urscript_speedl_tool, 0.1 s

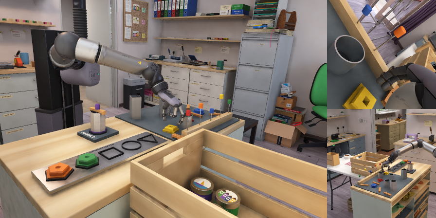R 47 285 820, 0 100 0, 87 0 -49, 49, tips 13 9 105, 20 70 105, 5 70 105, -8 33 56. Base. Camera 340, 1 28 96, 100 -5 0

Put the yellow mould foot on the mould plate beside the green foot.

speedl(in_tool([0.001, -0.003, 0.050, 0.00, 0.00, 0.00]), a=5)
rq_move(102)
set_thumb([0.000, 0.000, 0.000])
set_index([0.000, 0.000, 0.000])
set_middle([0.000, 0.000, 0.000])
set_ring([0.000, 0.000, 0.000])
set_base([0.000, 0.000, 0.00])
